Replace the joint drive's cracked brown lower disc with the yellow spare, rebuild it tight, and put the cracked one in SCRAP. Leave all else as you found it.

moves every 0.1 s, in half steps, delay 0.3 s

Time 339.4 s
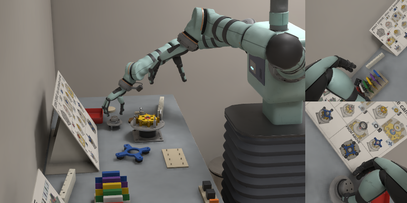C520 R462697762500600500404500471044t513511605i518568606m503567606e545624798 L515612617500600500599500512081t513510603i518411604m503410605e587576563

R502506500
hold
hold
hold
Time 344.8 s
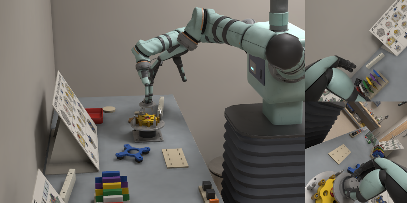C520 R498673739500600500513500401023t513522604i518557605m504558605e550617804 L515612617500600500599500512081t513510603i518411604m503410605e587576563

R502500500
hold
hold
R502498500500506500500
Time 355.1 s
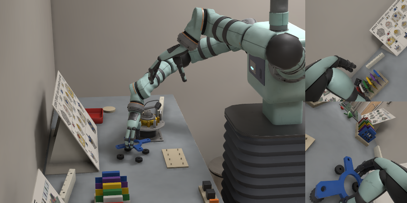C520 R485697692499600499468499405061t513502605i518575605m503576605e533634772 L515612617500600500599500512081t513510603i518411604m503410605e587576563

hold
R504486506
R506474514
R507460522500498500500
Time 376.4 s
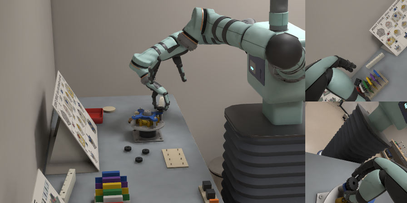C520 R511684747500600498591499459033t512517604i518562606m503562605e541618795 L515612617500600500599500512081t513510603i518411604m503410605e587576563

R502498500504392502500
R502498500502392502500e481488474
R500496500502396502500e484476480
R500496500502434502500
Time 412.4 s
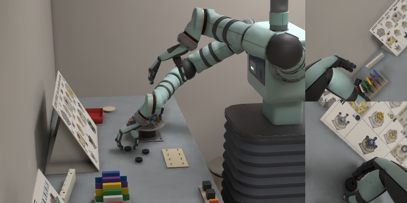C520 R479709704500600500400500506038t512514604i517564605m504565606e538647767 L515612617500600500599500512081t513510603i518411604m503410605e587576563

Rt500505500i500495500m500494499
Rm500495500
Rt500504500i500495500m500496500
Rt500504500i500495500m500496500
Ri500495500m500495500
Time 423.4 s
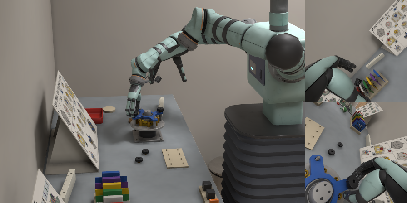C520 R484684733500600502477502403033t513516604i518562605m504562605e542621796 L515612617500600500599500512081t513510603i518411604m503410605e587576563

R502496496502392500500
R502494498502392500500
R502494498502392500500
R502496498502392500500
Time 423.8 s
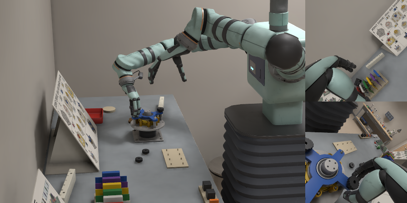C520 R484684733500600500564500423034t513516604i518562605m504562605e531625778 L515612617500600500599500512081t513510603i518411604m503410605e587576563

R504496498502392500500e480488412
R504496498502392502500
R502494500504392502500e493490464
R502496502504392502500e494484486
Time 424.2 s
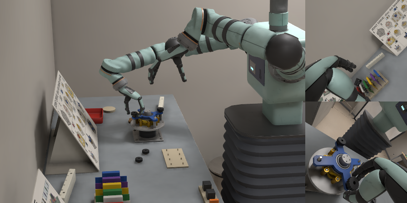C520 R484684732500600499599500483034t512516604i518562605m504562605e525623758 L515612617500600500599500512081t513510603i518411604m503410605e587576563

R502496500502392500500e496482502
R504496500502392500500e500486520
R504496502500418500500
R502496502500462500500
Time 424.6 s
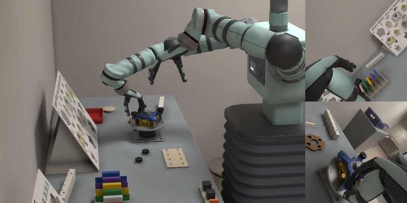C520 R484684732499600500579500561034t512516604i518562605m504562605e524620756 L515612617500600500599500512081t513510603i518411604m503410605e587576563

R502498502
R502498500500500500500
R502498500
Rt500506500i500495500m499495500
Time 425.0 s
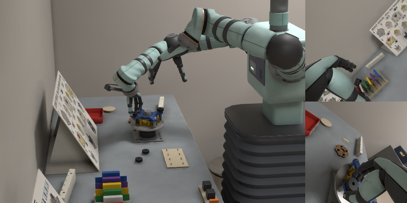C520 R484683732500600500542500591034t512516604i518562605m504562605e524620760 L515612617500600500599500512081t513510603i518411604m503410605e587576563

hold
R504498502500504500500i500495500m500495500
R502498502500506500500t500501500i500499500m501500500
R502496502500516500500t501515496i499490497m500496498
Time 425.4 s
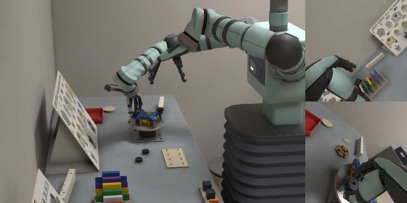C520 R484684732500600500542500591029t513519604i518560605m503559605e524620760 L515612617500600500599500512081t513510603i518411604m503410605e587576563

R502496502500532500500t504532487i499479492m500490496
R502498502500556500500t506541477i499472487m500486494
R502496502500584500500t506540477
R502496502498602500500t506541476i499472486m501485494
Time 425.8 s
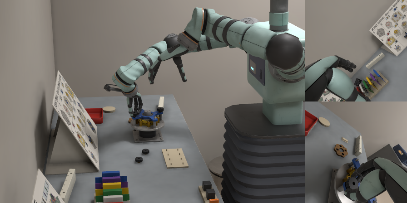C520 R484684732500600500551500586021t512522604i518556605m503556604e524619758 L515612617500600500599500512081t513510603i518411604m503410605e587576563

R504496502498606502500t505536481i499474489m501487495
R504496502500606502500t505531485i499478491m501489496
R502496500500606500500t504525490i499483494m501492497e511524536
R502498500500606500500t502517495i500487497m501495499e519540562
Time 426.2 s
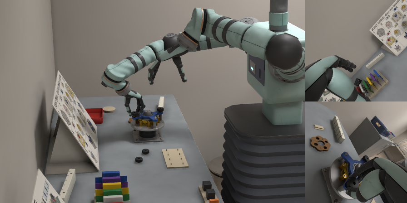C520 R484684732500600500593500537019t512525604i518556605m503555604e523618755 L515612617500600500599500512081t513510603i518411604m503410605e587576563

R502498502498606500500t500512497i500490498m501497500
R502496502498606500500t499508498i500492499m500498500
R502498502500606502500t499506498i499494498
R502498502500606502500t500505499i499495499m500498500
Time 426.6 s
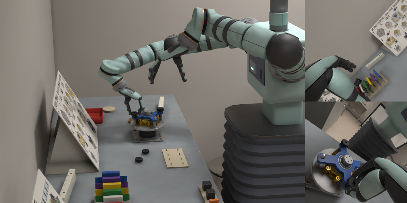C520 R484684732500600501586500448020t513523604i518557606m503556605e527623768 L515612617500600500599500512081t513510603i518411604m503410605e587576563

R502498502498606502500t500504499i499496499m501498499
R500498502498606502500t500508498i499493498m501497499
R500498502500606502500t500513496i499489497m500496498
R502498504500602502500t500517495i499487496m500495498
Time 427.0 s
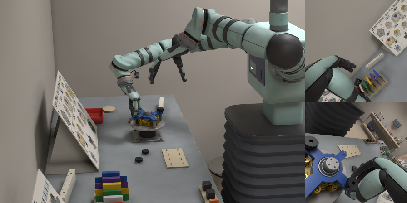C520 R484684732500600501531501405022t513522604i518557606m503556606e538623789 L515612617499600500599500512081t513510603i518411604m503410605e587576563

R502498504498592502500t500520493i499485495m500494497
R502498502498586502500t501522492i499483494m500493497
R504498500500586502500i499484495m500493498e514518510
R504498500500588502500t501522492i499484495e516554502
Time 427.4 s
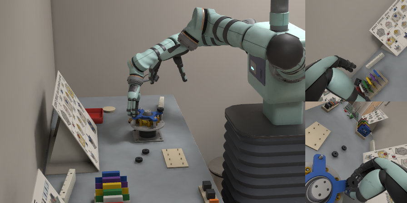C520 R484684732501600501447501415020t514523604i518557605m503555605e545616800 L515612617500600500599500512081t513510603i518411604m503410605e587576563

R502498502500598502500t502521493
R500498502500604502500t502519494i498486496m501494498
R500498500502608502500t501516495i498488496m501495498
R500498500502606502500t500513496i498490497m501496499
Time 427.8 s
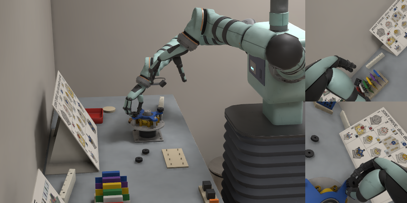C520 R484684732501600500409501459019t512524604i519556605m503555605e547623800 L515612617500600500599500512081t513510603i518411604m503410605e587576563

R500498502502574502500t500511497i499492498m500498499
R502498502502530502500t501511497i499493498
R502496502500506500500t501512497
Rt502514496i499492498
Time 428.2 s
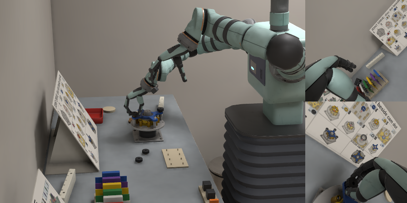C520 R484684732500600500408500539021t512522604i518556605m504555605e541631789 L515612616500600500599500512081t513510603i518411604m503410605e586576563

Rt502515496m500497499
R502498502500498500500t501507499i499496499m500499500
R502498502500494500500t500499500i500500499m500501500
R502498502500480498500t500499500i500501500
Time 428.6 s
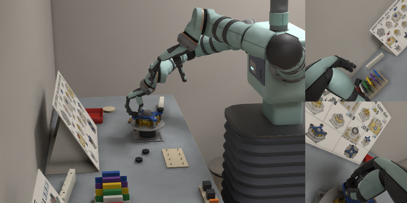C520 R484684732500600500409500541021t512522604i518556605m503555605e541631789 L515612617500600500599500512081t513510603i518411604m503410605e587576563

R502498502500462498500t500498500i500502500m500502500
R504498502500436500500t499498500i500502500m500503500
R504498502500410500500t499497500i500504500m500504500
R504498502500394498500t500497500m500504500
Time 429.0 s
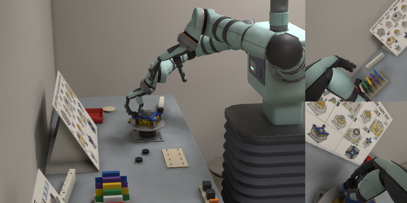C520 R484684732500600500405500532024t513520605i518557605m503556605e542630792 L515612617500600500599500512081t513510603i518411604m503410605e587576563

R504498502498390498500m500503500
R502496500496396498500i499501500m500502500
R498494500496402500500
R498494502498402500500
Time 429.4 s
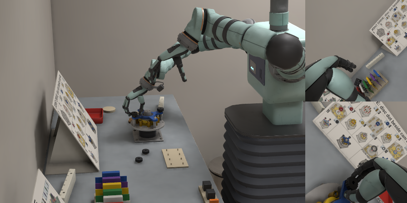C520 R485684732501600502406502465031t512517605i518561605m503560605e548623801 L515612617499600500599500512081t513510603i518411604m503410605e587576563

R498494502498400500500
R500494498496394500500
R500494496496392500500
R500494496496392500500
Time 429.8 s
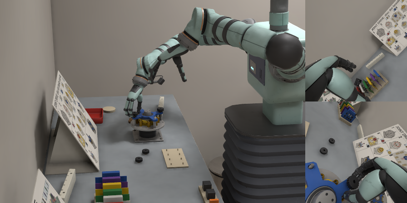C520 R484684733501600502465503406033t512516605i517562605m503562605e545621798 L515612617500600500599500512081t513510603i518411604m503410605e587576563

R502496498498392498500
R502496498500392500500
R502496496502392500500
R502496498502392500500
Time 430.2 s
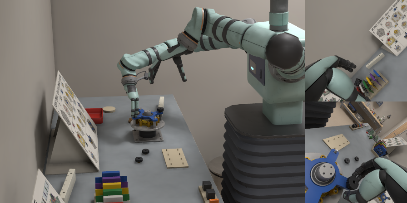C520 R484684733500600500535500406033t512516605i517562605m503562605e535626783 L515612617500600500599500512081t513510603i518411604m503410605e587576563

R502494498502394502500
R502494498502394502500
R502496500504392502500e486488434
R502496500504392502500e491482460
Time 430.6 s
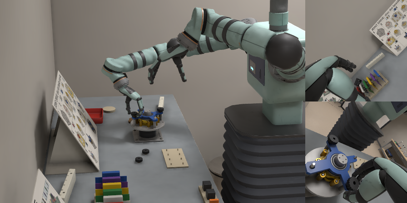C520 R484684732500600499593499462033t512516605i517562605m503562605e526625763 L515612617500600500599500512081t513510603i518411604m503410605e587576563

R502496500502392500500e492474484
R502496500502394500500e494476504
R504496502502394500500e498486520
R504496502500414500500e503492524
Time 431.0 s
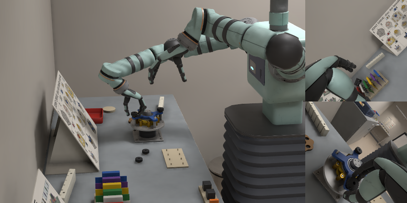C520 R484684732500600500586500551033t512516605i517562605m503562605e524621755 L515612617500600500599500512081t513510603i518411604m503410605e587576563

R504496502500458500500
R502498502500490500500
hold
hold
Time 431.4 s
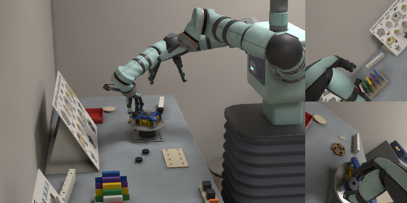C520 R484684732500600500542500591033t512516605i517562605m503562605e524618759 L515612617499600500599500512081t513510603i518411604m503410605e587576563

R502496500
Rt500503500i500498500m500498500
Rt500506500i500495500m500496500
Rm500496500
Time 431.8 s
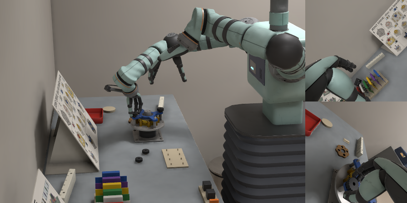C520 R484684732500600500542500591033t512516605i517562605m503562605e524619759 L515612617500600500599500512081t513510603i518411604m503410605e587576563

R502498502500504500500t500505500i500495500m500496500
R502498502500510500500t501511497i500493498m500497499
R502498502500524500500t503526490i500484494m500493497
R502496502500540500500t504530487i499481493m501492497
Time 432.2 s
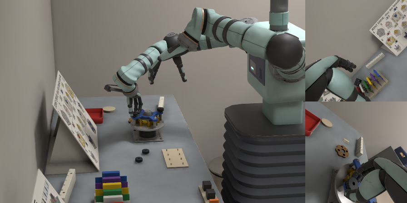C520 R484684732500600500543500590025t513521605i517558605m503558605e524618759 L515612617500600500599500512081t513510603i518411604m503410605e587576563

R502496502500568502500t504531486i499480493m501492497
R504496502500592502500
R504496502498604500500i499479492m500491497
R504496502498606500500i498480492
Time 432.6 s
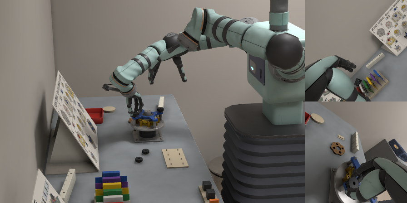C520 R484684732500600501563499577020t512524604i518556605m503556604e523617755 L515612617500600500599500512081t513510603i518411604m503410605e587576563

R504496502500606500500t504527488i498482493m500492497e505516522
R504496500500606500500t503522492i499485495m501494498e513530550
R504498500500606502500t502517494i499488496m501496498e524542575
R504498502500606502500t501515495i499489497m501497499
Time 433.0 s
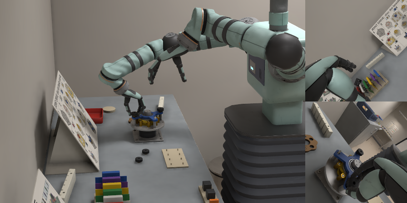C520 R484684732500600500600500509019t512524604i518557605m503556604e524618756 L515612617500600500599500512081t513510603i518411604m503410605e587576563

R502496502498606500500t501513496i499491497e540524593
R502496502498606500500t502515495i499489497m500496499
R502496500498606502500t502522492i499484495m500494498
R502496500498606502500t503527489i498480493m500492497
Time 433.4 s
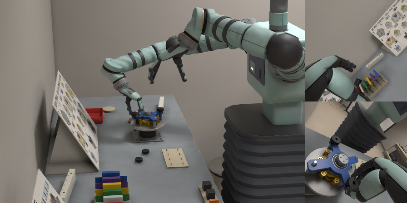C520 R484684732500600501568500426021t513524604i518557605m504557604e531625775 L515612617499600500599500512081t513510603i518411604m503410605e587576563

R502496502498606502500t503527488m500492497
R500498502500606502500t503529488i498478492m500490497
R500498502500602502500t502528488
R502498502500594502500t500528488m501492497
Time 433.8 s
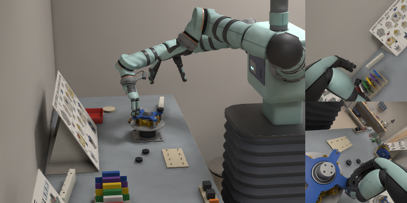C520 R484684732500600501493501400020t514525604i517557605m503556604e542625794 L515612617499600500599500512081t513510603i518411604m503410605e587576563

R502498500500590500500t498525490i501481494m501493498
R502498500500590500500t497521492i502484495m501495498e508522502
R502498502500596502500t496516495i501487497m501497499
R502498502500602502500t497512496i500490497m501497499
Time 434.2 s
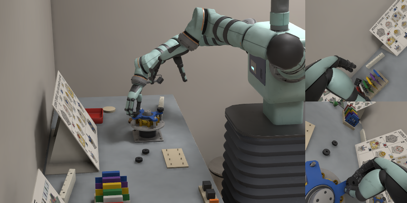C520 R484684732501600501433501425019t516524604i515557605m503555604e547619801 L515612617500600500599500512081t513510603i518411604m503410605e586576563

R500498500500606502500t497510497i499491498m500498499
R500498502500608502500t498509498i499492498
R500498502502590502500t499513496i499490497m500497499
R502498502502548502500t502521493i499486495m500494498
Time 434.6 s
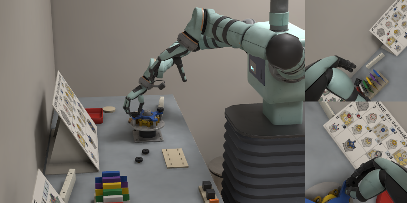C520 R484684732501600500400501501021t513523604i518557605m504556605e545628796 L515612617500600500599500512081t513510603i518411604m503410605e587576563

Rt503523492
R502496504500502500500t504522493i499487496
Rt504524491i499485495m501494498
hold
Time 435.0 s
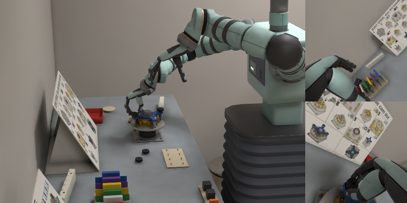C520 R484684732499600500409499541021t510522604i518556605m503555604e541633789 L515612616500600500599500512081t513510603i518411604m503410605e587576563

Rt502515496i500491498m500497499
R502496504500494500500t500502500i500498500m499499500
R502498504500486500500t500499500i500501500m499501500
R502498502500470498500t500499500i500501500m500502500
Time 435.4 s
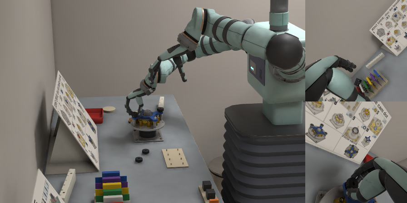C520 R484684732499600500409500542020t511523604i517556605m504555604e541633789 L515612617500600500599500512081t513510603i518411604m503410605e587576563

R502498502500448498500t499499500i500502500m500503500
R502498502500420500500t499498500i500502500m500503500
R504498502500400500500t499496500i500504500m500503500e527458549
R504498502498392498500i500502500
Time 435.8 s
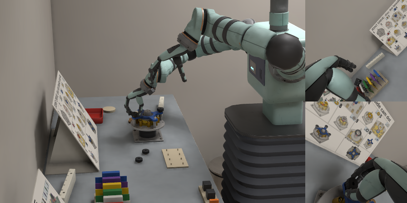C520 R484684732500600500403500526025t512520605i518558605m503557605e543631793 L515612617500600500599500512081t513510603i518411604m503410605e587576563

R502496502498392498500t501498500m500502500
R500494502496398500500i500501500
R498494502496404500500
R496494502498402502500
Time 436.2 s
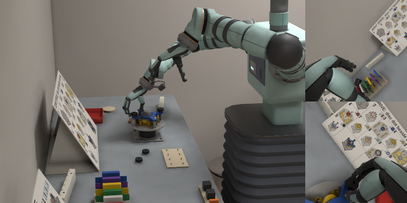C520 R485685732502600502411502454031t511517605i518561605m503560605e547621801 L515612617499600500599500512081t513510603i518411604m503410605e587576563

R498492498496396502500
R502494498496392500500m501501501
R500494498498390498500t501500500
R500496496498392498500m500501500
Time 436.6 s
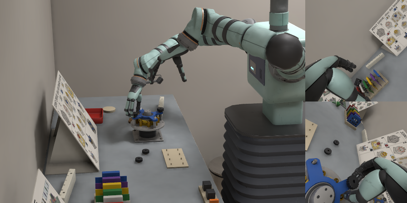C520 R484684733500600502467502406032t512517605i518562605m503561605e544622797 L515612617500600500599500512081t513510603i518411604m503410605e587576563

R502496496498392500500
R502494498500392500500
R502496498502392500500
R502496498502392502500
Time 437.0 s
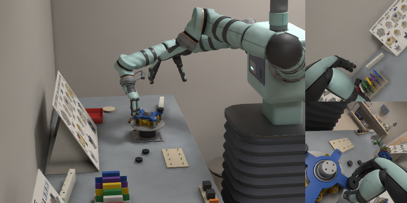C520 R484684733500600500546500411033t512517605i518562605m503562605e533626780 L515612617500600500599500512081t513510603i518411604m503410605e587576563

R502494498502392502500
R502496498502392500500
R502496500502392500500e491486450
R502494500502392502500e491476478
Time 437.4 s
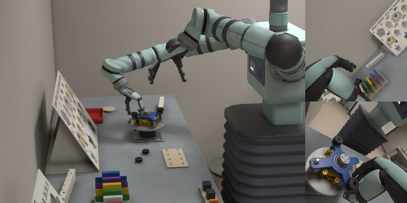C520 R484684732500600499596500474033t513517605i518562605m503562605e526625760 L515612617500600500599500512081t513510603i518411604m503410605e587576563

R502496500502394502500e494476500
R504498500500394500500e496482514
R504498502500402498500e501488524
R504496502500440500500
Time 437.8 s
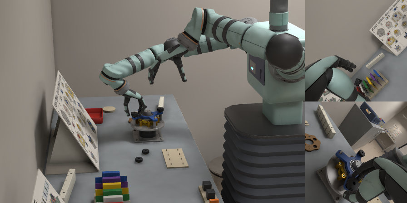C520 R484684732499600500585501553033t513517605i518562605m503562605e524620755 L515612617500600500599500512081t513510603i518411604m503410605e587576563

R502496502500480500500
hold
R502498500
hold
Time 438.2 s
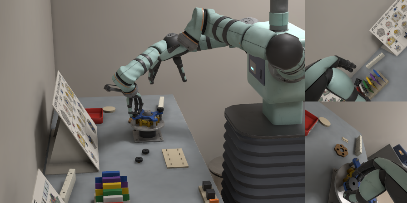C520 R484684732499600500542500591033t513517605i518562605m503562605e524619760 L515612617500600500599500512081t513510603i518411604m503410605e587576563

hold
R504498502
R506498502
hold
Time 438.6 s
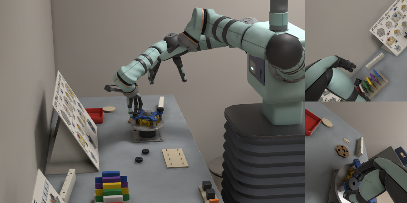C520 R484684732500600500542500591033t513517605i518562605m503562605e524619759 L515612617500600500599500512081t513510603i518411604m503410605e587576563

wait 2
Rt500506500i500495500m500495500
R502496502500502500500
R502496502500506500500i500495500m500495500
R502498502500510500500t500505499i500497499m500499500
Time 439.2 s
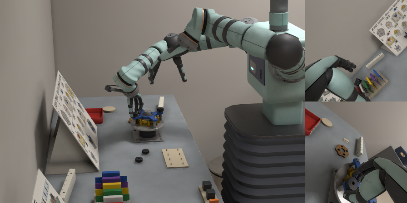C520 R484684732500600500542500591033t513517605i518562605m503562605e524619760 L515612617500600500599500512081t513510603i518411604m503410605e587576563

R502498502500524500500t502524491i499485495m501494497
R502496502500542500500t505539480i499475489m501488495
R502496502500570500500t507542476i499472487m501488495
R502496504500594502500t508540478i499471487m500488496
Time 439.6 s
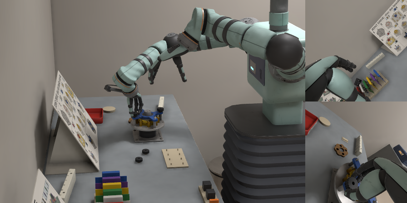C520 R484684732500600500548500588023t512521605i518557605m503557605e524618758 L515612617500600500599500512081t513510603i518411604m503410605e587576563

R502496504500606502500t507537481i500473489m500489496
R502496504500608500500t507532485i499478491m500491497
R504496504498608500500t507525490i499483494m501494498e507518528
R504496504498608502500t507518494i499488496m501497499e513532560
